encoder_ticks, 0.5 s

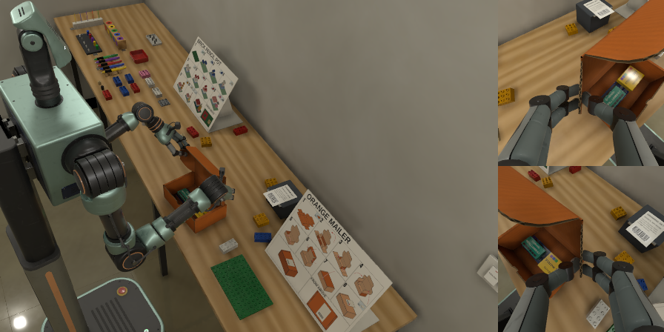R joints -1 2 111 28 -79 46, 510 -141 934, 47 44 -76, 72 -70 4, 0, tips 0 -7 144, 12 7 146, -12 6 146. L joints -2 -3 111 24 -79 45, 509 124 934, 48 -44 -76, -71 -70 -5, 0, tips 0 7 144, 12 -7 146, -12 -7 145. Torso joints 806. Base. Camera -148 -1055 2158, 47 55 -69, 80 -60 6
2033,2066,3312,2367,1148,2572,0,0,-7,144,12,7,146,-12,6,146,2028,2017,3316,2322,1146,2557,0,0,7,144,12,-7,146,-12,-7,145,806,0,0,2048

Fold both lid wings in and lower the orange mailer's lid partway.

1982,2067,3326,2400,1246,2592,0,0,14,132,12,-13,136,-12,-13,136,1978,2019,3330,2361,1241,2576,0,0,-13,133,12,14,135,-12,11,137,806,0,0,2048
